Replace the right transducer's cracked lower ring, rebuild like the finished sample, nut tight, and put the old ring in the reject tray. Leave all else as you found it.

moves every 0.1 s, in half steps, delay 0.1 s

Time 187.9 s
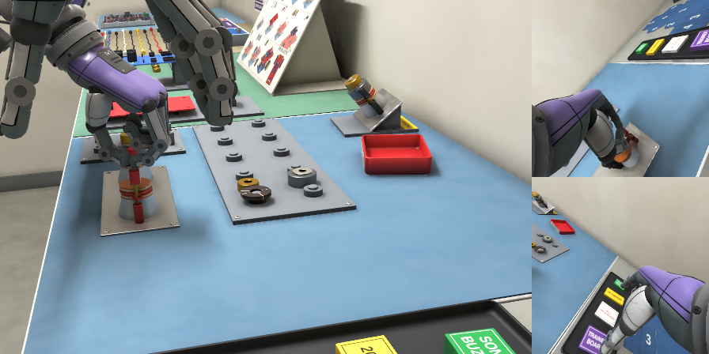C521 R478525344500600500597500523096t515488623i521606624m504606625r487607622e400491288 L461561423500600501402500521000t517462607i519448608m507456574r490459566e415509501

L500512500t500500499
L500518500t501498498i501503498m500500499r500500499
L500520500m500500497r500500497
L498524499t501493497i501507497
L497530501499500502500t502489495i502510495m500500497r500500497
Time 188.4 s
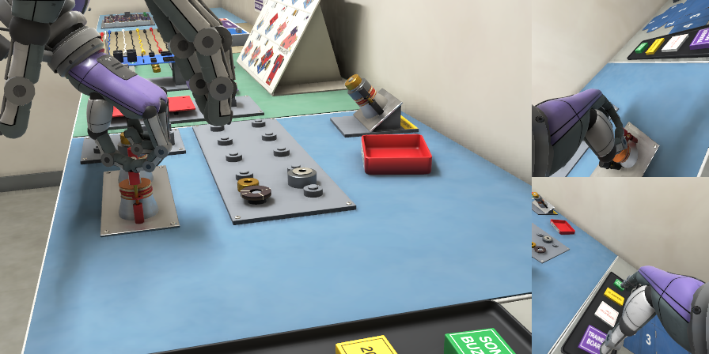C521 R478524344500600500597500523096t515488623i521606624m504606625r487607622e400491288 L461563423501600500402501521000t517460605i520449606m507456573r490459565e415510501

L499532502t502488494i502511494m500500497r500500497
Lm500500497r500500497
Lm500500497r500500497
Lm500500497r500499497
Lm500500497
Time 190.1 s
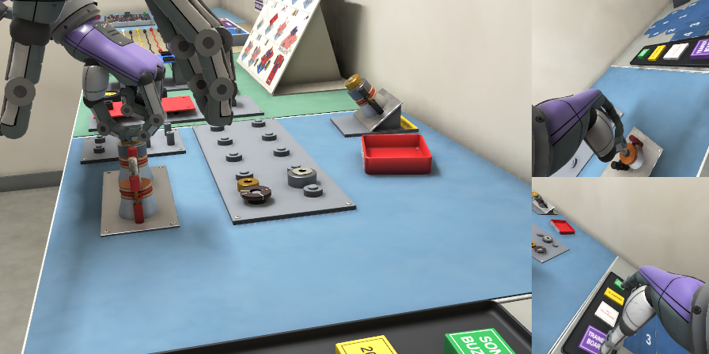C521 R478525344500600500597500523096t515488623i521606624m504606625r487607622e400490288 L461554423500600500402500521000t517460606i520450607m507455563r489457556e413505501

Lt498543517i501456517m499460558r501501505
Lt496548508i504455505m500443548r500500507
Lt499532499i506472497m501448520r500501506
Lr500501505
Lt500505499m501488499r500502503
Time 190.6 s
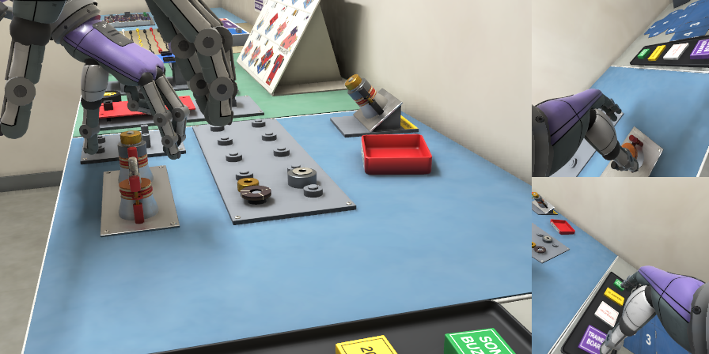C521 R478525344500600500597500523096t515488623i521606624m504606625r487607622e400490288 L461554423500600500402500521090t515507624i522398625m506406626r490458563e413505501

Lt500502500
L504496502t500490501i500504501m500505499
L513484506500498500500t500484502i500510502m500511500
L529482514500494500500t500486501i500512501m500512500
L555498528500486500500t500489500i500512500m500513500
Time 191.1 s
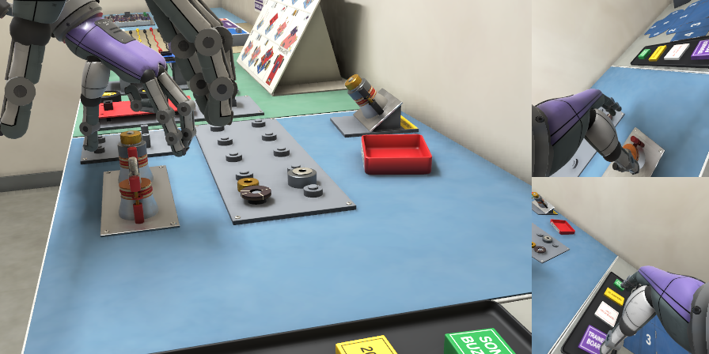C521 R478525344500600500597500523096t515488623i521606624m504606625r487607622e400490288 L462553424500600500402500521087t515503624i524399626m506401625r490460566e413505501

L579518540500478500500t500489499i500509499m500512500
L590526545500476500500t500489500i500510500m500512500e518516488
L591526546500476500500t500494500i500511500m500505500e520514484
L591526546501476498500t500496500i500505500m500505500e523516482
L591528546501476498500i500505500e527522479
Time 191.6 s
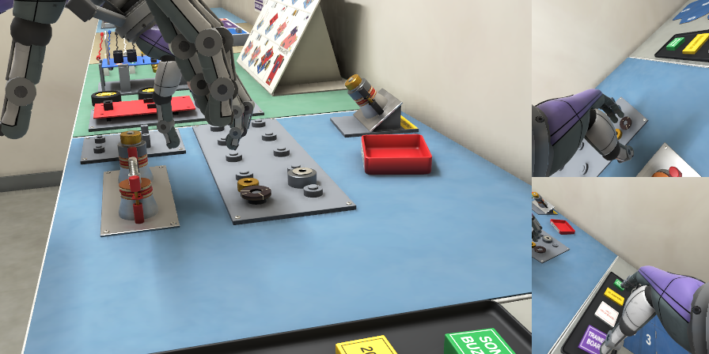C521 R478525344500600500597500523096t515488623i521606624m504606625r487607622e400490288 L482556434499600500400499503052t515486624i524418626m506419625r490460566e417508498

L591526546501476498500t500497500i500502500r500500499e529520473
L584526542501478498500t500501500i500501500r500499500e527518472
L570520534501480498500t500501500i500501500
L555518528501484498500t500501500
L534520517
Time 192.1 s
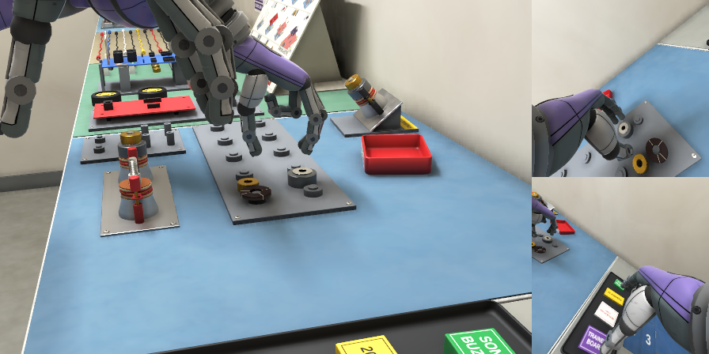C521 R478524344500600500597500523096t515488623i521606624m504606625r487607622e400490288 L505563445499600500402499482048t515485624i524422626m506422625r490459566e424513491

L517518507501496498500t500499500r500501500
hold
hold
hold
hold
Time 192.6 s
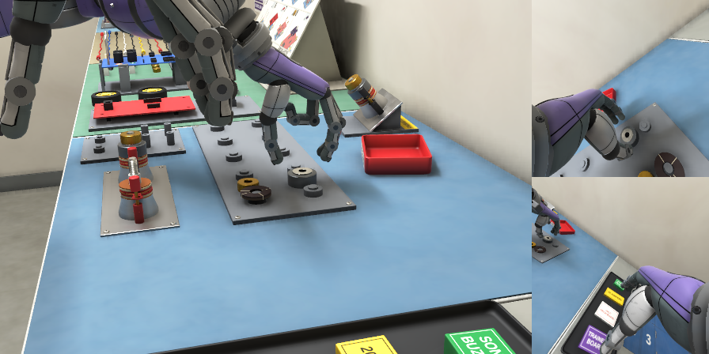C521 R478525344500600500597500523096t515488623i521606624m504606625r487607622e400490288 L509566447500600500403500478047t515484624i524422626m506422625r490460566e426515489

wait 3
L500514500
L498530499
L498536499
L500530500
L500516500
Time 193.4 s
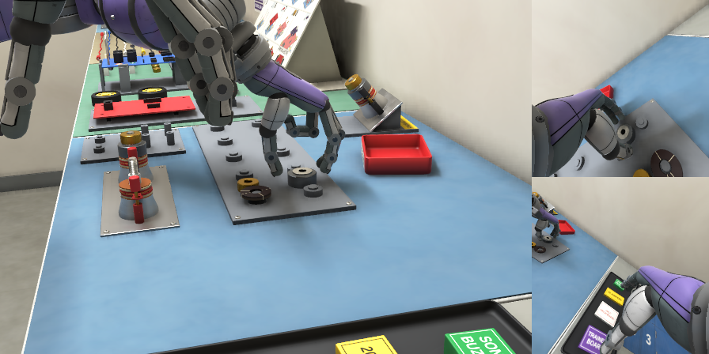C521 R478525344500600500597500523096t515488623i521606624m504606625r487607622e400490288 L509571447500600500403500478047t515484624i524422626m506422625r490460566e426518490

hold
L500500500
hold
Lt500497500i500503500m500503500
Lt500492500i500509500m500508500
Lt500488500i500512500m500512500
Lt500490500i500506500m500510500
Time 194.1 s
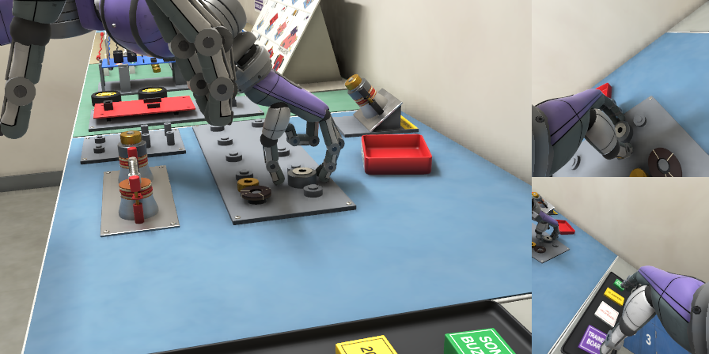C521 R478525344500600500597500523096t515488623i521606624m504606625r487607622e400490288 L509573447500600500403500478040t515481624i524426626m506425625r490460566e426519490

Lt500501500m500501500
Lt501495498i499503498m500502498r500500499
Lt501489497i499506498m500504497r500500497
Lt501484496i499507498m500506497
L500496500t501486497m500506498r500500497
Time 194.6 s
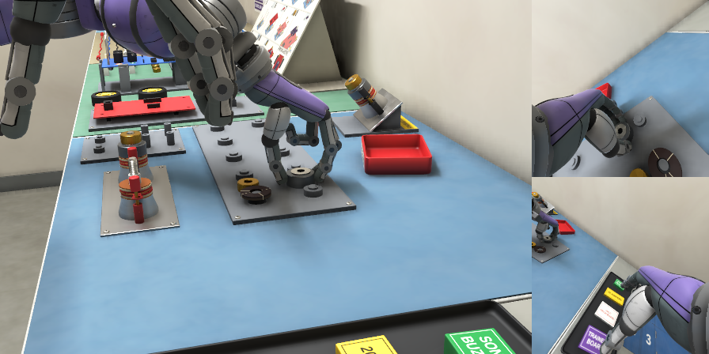C521 R478525344500600500597500523096t515488623i521606624m504606625r487607622e400490288 L509573447500600500403500478031t515478624i524431625m506430625r490460565e426519490

L500480500t501486497i499507499r500500497e498486499
L496462498e496476500
L483448493r500500497e489472506
L466440488e481466514
L439448480r500499497e476464520
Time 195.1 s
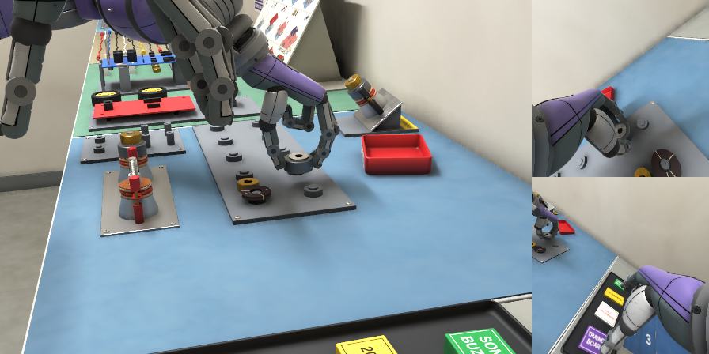C521 R478525344500600500597500523096t515488623i521606624m504606625r487607622e400490288 L508566447500600500402500478031t515477624i524431626m506430625r490460560e425515490

L416460473e471470527
L405468468e469470526
L401468466r500499499e472470521
L401468466e473470517
L404470465e477472512
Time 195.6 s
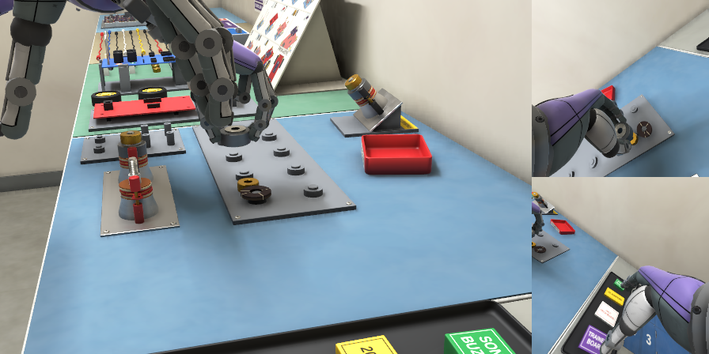C521 R478525344500600500597500523096t515488623i521606624m504606625r487607622e400490288 L486555439501600500403501478031t515477624i524431626m506430625r490459557e418506496

L406470466499500502500r500499499e480470507
L409474468e484472502
L424498474e491484501
L447522482e500498500
L473530491e504506500
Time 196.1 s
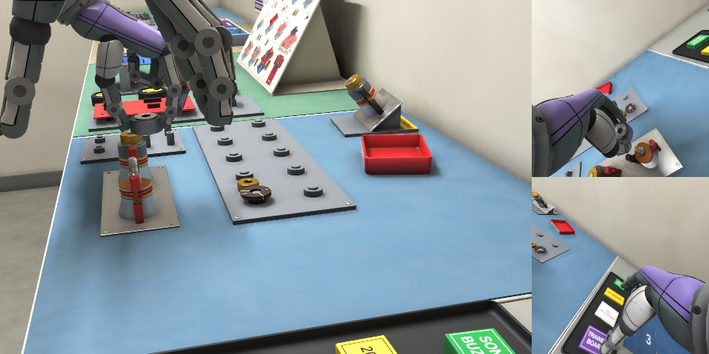C521 R478525344500600500597500523096t515488623i521606624m504606625r487607622e400490288 L462549431501600500402501478031t515477624i524431626m506430625r490457556e413500498

L493528497
L498518499
hold
hold
hold
hold
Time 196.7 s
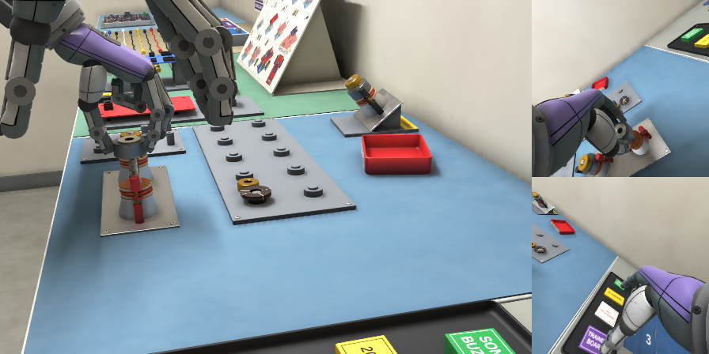C521 R478525344500600500597500523096t515488623i521606624m504606625r487607622e400491288 L459555430500600500402500478031t515477624i524431626m506430625r490457556e414501498

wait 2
L500510500
L500522500
L501528498
L501526498
L502516501
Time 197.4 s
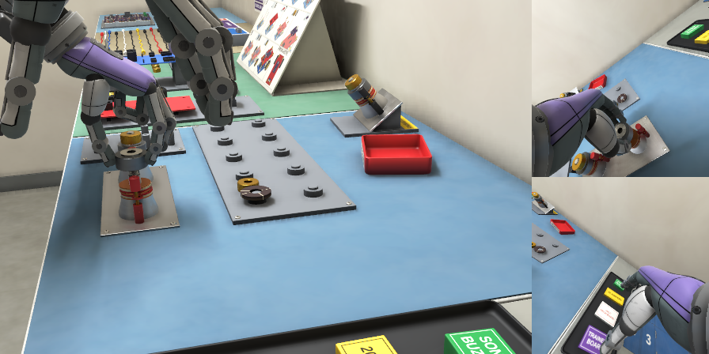C521 R478525344500600500597500523096t515488623i521606624m504606625r487607622e400491288 L459559430500600500403500478031t515477624i524431626m506430625r490457556e415504498

L502508501
L500512500
L500520500
L500516500
hold
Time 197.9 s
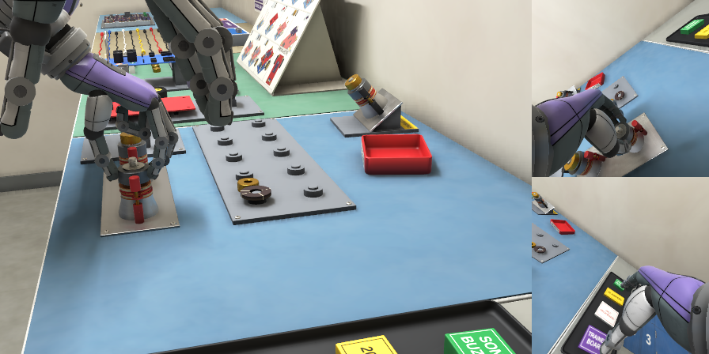C521 R478525344500600500597500523096t515488623i521606624m504606625r487607622e400491288 L459564430500600500403500478031t515477624i524431626m506430625r490457556e417506498

hold
hold
Lt501493499i499504499m500503499
Lt500499500i500501500m500501500
Lt500501500i500499500m500499500
Lt500501500i500498500m500498500
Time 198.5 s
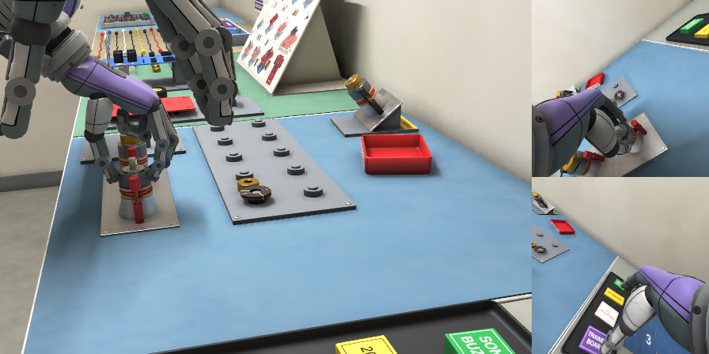C521 R478525344500600500597500523096t515488623i521606624m504606625r487607622e400491288 L459564430500600500402500478032t515478624i524431626m506430625r490457556e417507498

Lt500502500i500497500m500497500
Lt500502500i500497500m500497500
Lt500506500i500493500m500495500r500501504
Lt500504500r500501505
Lm500497500r500501505
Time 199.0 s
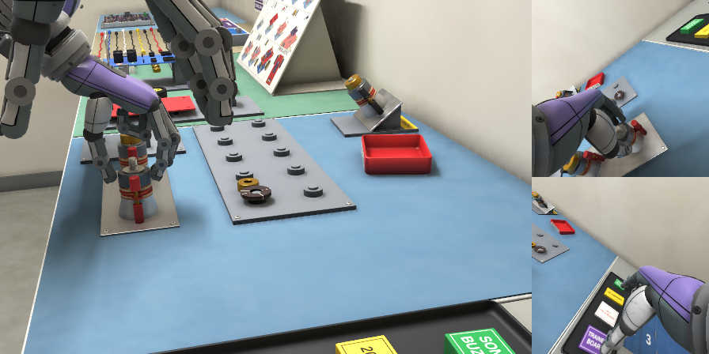C521 R478525344500600500597500523096t515488623i521606624m504606625r487607622e400491288 L459564430500600500402500478040t515481624i524426626m507425625r490458557e417506498

Lr500501505
Lr500501505
hold
L500494500
L500482500
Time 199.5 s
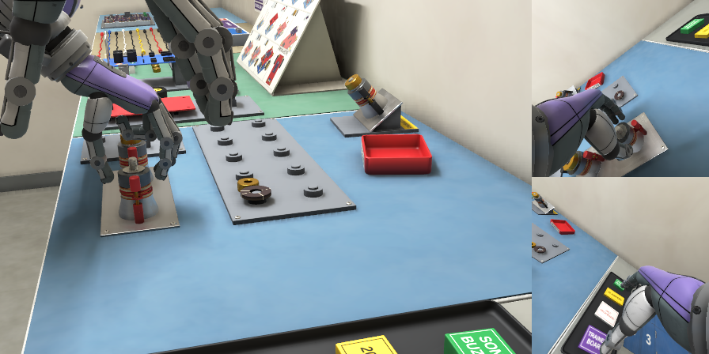C521 R478525344500600500597500523096t515488623i521606624m504606625r487607622e400491288 L459564430500600500402500478046t515484624i524422626m507422625r490460565e417506498

L500468500e492480499
L500458500e489476500
L511454505e488480502
L528456512e490486502
L550480519e497498503
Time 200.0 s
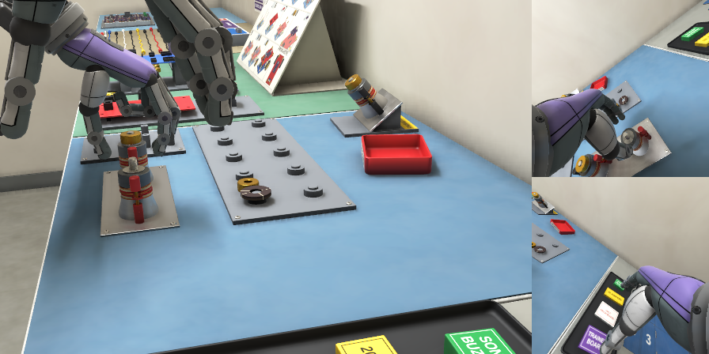C521 R478525344500600500597500523096t515488623i521606624m504606625r487607622e400491288 L460555430500600500402500478046t515484624i524422626m507422625r490460566e415502498

L574514530e506522507
L585542534e514534504
L588550538
L582546533
L569540527
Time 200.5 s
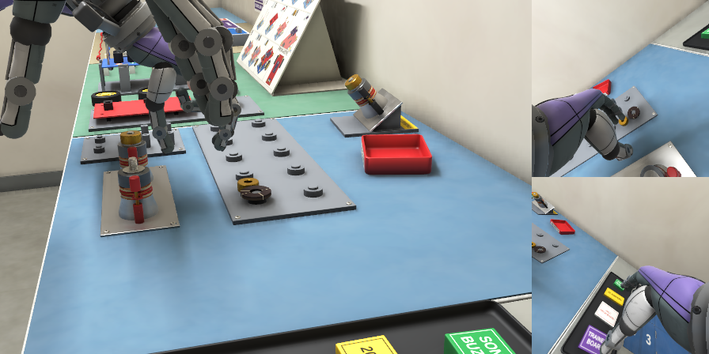C521 R478525344500600500597500523096t515488623i521606624m504606625r487607622e400490288 L479559438499600500402499478046t515484624i524422626m507422625r490460566e417507498

L552532520
L537522516
L522512509
L509506504
hold
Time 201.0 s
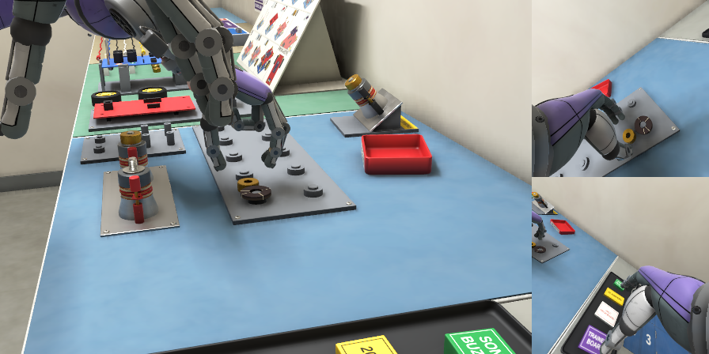C521 R478525344500600500597500523096t515488623i521606624m504606625r487607622e400490288 L492566443500600500402500478046t515484624i524422626m507422625r490460566e420513497

hold
hold
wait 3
L500514500t500495500i500506500m500505500e500500500
L500528500e503506499
L498532499t500499500i500501500m500501500
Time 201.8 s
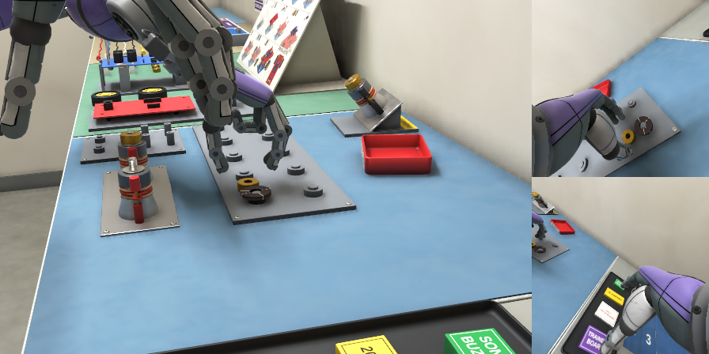C521 R478525344500600500597500523096t515488623i521606624m504606625r487607622e400490288 L492568443500600500403500478044t515483624i524424626m507424625r490460566e420514497

L498530499t501495499i499502499m500502499
L500518500t500499500i500501500m500501500
Lt500497500i500504500m500502500
Lt501492499i500505500m500504500r500500498
Lt500501500i500499500m500500501r500500501
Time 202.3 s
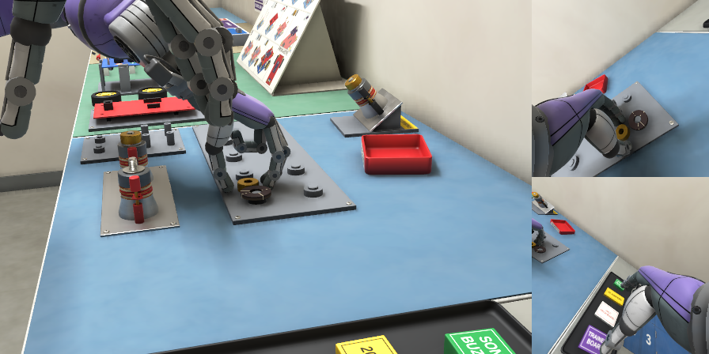C521 R478525344500600500597500523096t515488623i521606624m504606625r487607622e400490288 L492573443500600500402500478035t515478624i524428625m507427625r490460566e421516497

Lt500500501i500502500m500501500r500500501
Lt499496501i500508500m500506500
Lt500489500i500512500m500512500
Lt500489500i500506500m500511500
Lt500498499i500502499m500500499
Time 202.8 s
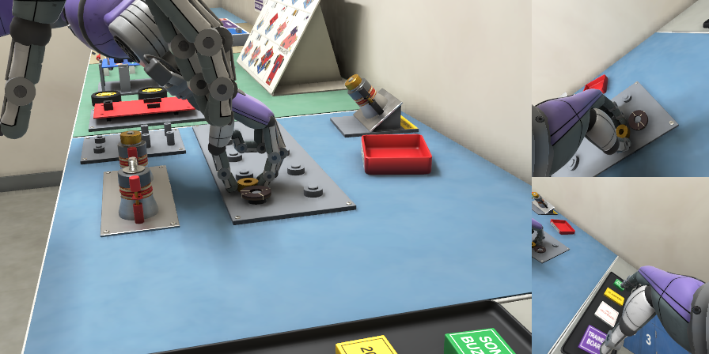C521 R478525344500600500597500523096t515488623i521606624m504606625r487607622e400490288 L492573443500600500402500478022t515472625i524437626m507434625r490460566e421516497

Lt501488496i499505498m499502497r500500498
Lt502478492i498510496m499507495r500500497
Lt503473490i498513495m499512495r500500497
L500496500t502482494i498509497m500509497r500500497
L500482500t502484495r500500497
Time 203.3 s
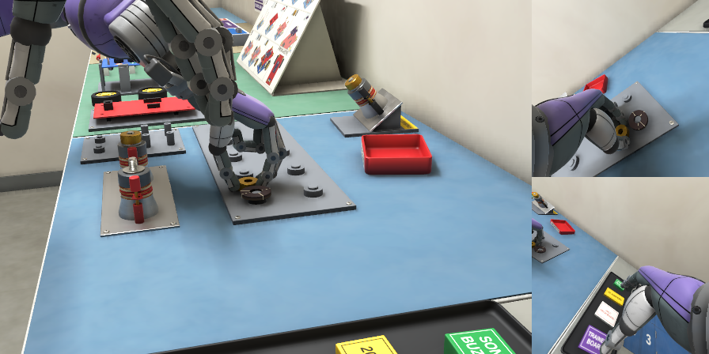C521 R478525344500600500597500523096t515488623i521606624m504606625r487607622e400490288 L492573443500600500402500478018t515470624i524438625m506435625r490459563e421516497

L498464499r500500497
L489448495500498500500r500500497
L478444491500488500500e493464495
L471454487500462500500r500499497e506460476
L465470485500438500500e521464457
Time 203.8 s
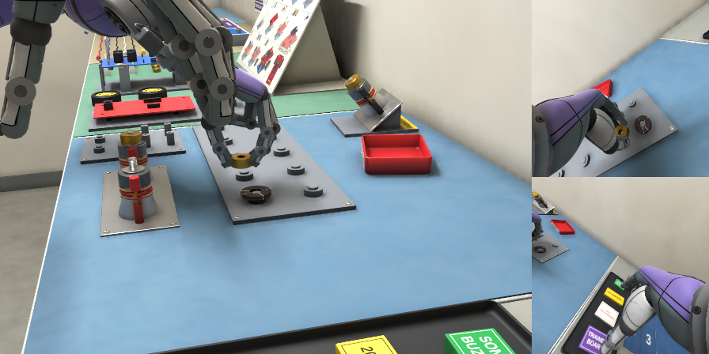C521 R478525344500600500597500523096t515488623i521606624m504606625r487607622e400490288 L490563442500600500403500474019t515470624i524438625m506435625r490459559e419511497

L456476481500426500500t502481494i498510497m500510497e527470446
L447472477500422500500t502478493i498511497m500511496r500499499e527470442
L443474476501422503500t503476491i498512496m499512495e526468435
L443472476501420503500r500499499e518458432
L442472477501420503500e506442431
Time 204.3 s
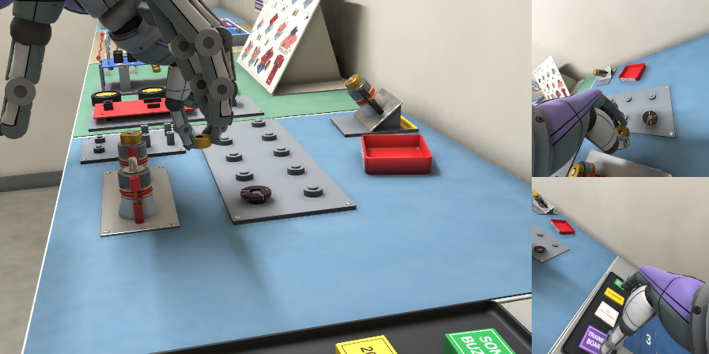C521 R478525344500600500597500523096t515488623i521606624m504606625r487607622e400490288 L477556437500600499439500421018t515470624i524438625m506435625r490458556e425502483

L446474479502424501500e501448437
L454478480502432501500e500464448
L463484484499444502500e497470457
L476490490499454502500e496478470
L483496495500462500500
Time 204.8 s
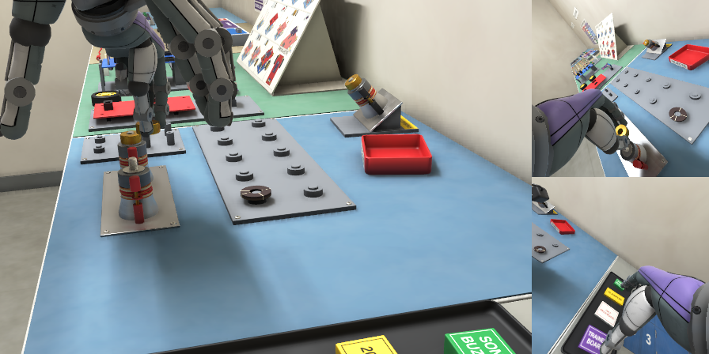C521 R478525344500600500597500523096t515488623i521606624m504606625r487607622e400491288 L464549432500600500498500400018t515469624i524438625m505435625r490457556e425490469

L482510492500472500500t501484495i498509497m500509496
L478522491499482502500
L483530493499490502500
L493530497m501508497
L498520499
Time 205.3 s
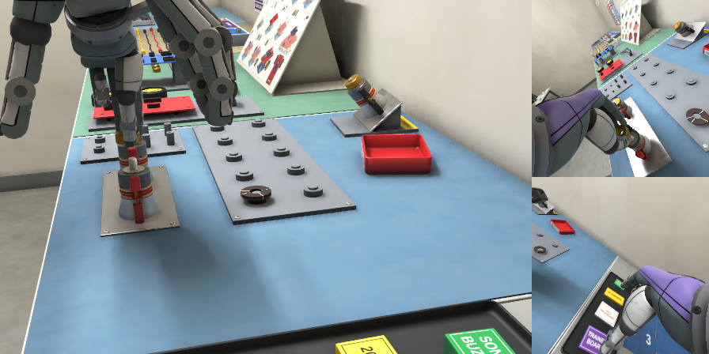C521 R478525344500600500597500523096t515488623i521606624m504606625r487607622e400491288 L459553430500600500522500402018t515470624i523438625m505435625r490457556e427491466

hold
hold
L500500500
hold
L502508501
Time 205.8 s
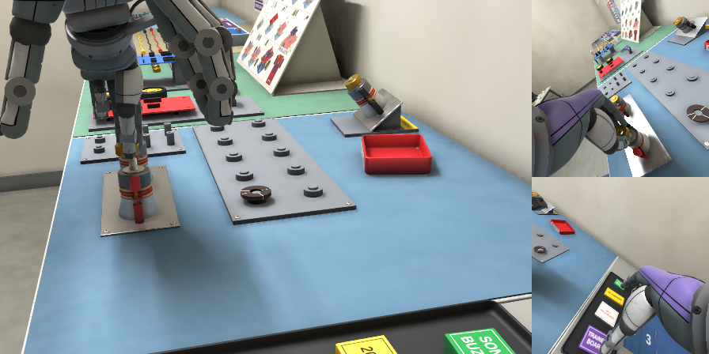C521 R478525344500600500597500523096t515488623i521606624m504606625r487607622e400491288 L459555430500600500522500402019t514470624i523438625m507435625r490457556e427492466

L501514503
L501516503
L500514500
Lt502480494m499509497
L502510501t503478493i499509497m499511496
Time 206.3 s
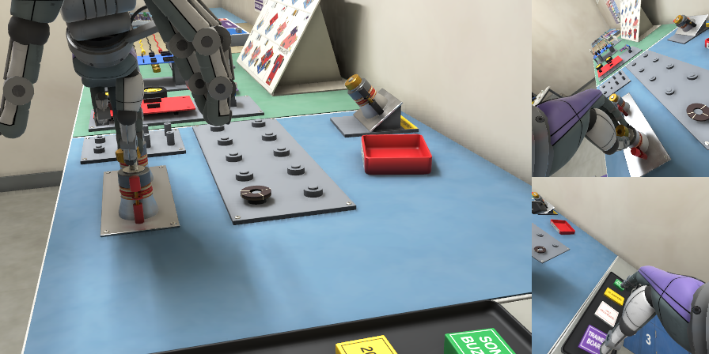C521 R478524344500600500597500523096t515488623i521606624m504606625r487607622e400491288 L459557430500600500522500402018t514470624i523439625m507435625r490457556e428493466

Lt503476491i499511496m499512495
hold
Li498510497
L504500502
L504490500
